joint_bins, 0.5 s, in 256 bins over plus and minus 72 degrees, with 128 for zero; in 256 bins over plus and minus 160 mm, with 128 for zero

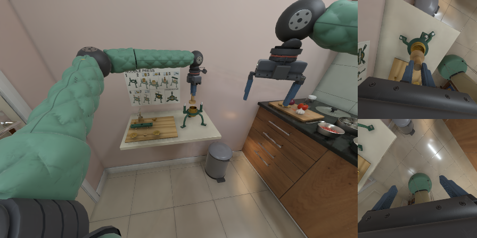R joints 112 39 -84 115 114 -100 79, 616 -81 362, 0 0 -100, 0 -100 0, 110. L joints 113 40 -109 85 107 -88 -5, 887 262 233, -1 1 -100, -73 -69 0, 20. Torso joints 564. Camera 145 36 533, 76 34 -55, 41 -91 0

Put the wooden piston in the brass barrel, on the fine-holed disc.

128 128 128 128 128 128 128 255 126 128 128 128 127 131 128 0 129
